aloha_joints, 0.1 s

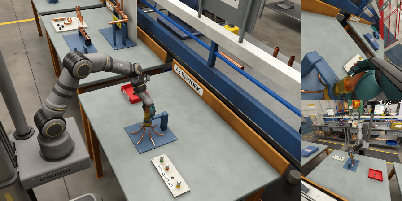R joints -9 28 7 96 -44 69 118, 503 6 162, 0 0 -100, 14 -99 0, 44, tips 12 11 105, 20 67 106, 5 67 106. Torso joints 555. Base. Camera 55 -862 1024, 37 69 -63, 89 -45 3
[-0.149, 0.485, 0.130, 1.670, -0.760, 1.204, 2.056, 0.54, 0.012, 0.011, 0.105, 0.020, 0.067, 0.106, 0.005, 0.067, 0.106, 0.555, 0.000, 0.000, 0.000]

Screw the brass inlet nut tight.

[-0.061, 0.288, 0.156, 1.963, -0.928, 0.760, 1.683, 0.55, 0.013, 0.011, 0.105, 0.020, 0.068, 0.106, 0.005, 0.068, 0.106, 0.555, 0.000, 0.000, 0.000]
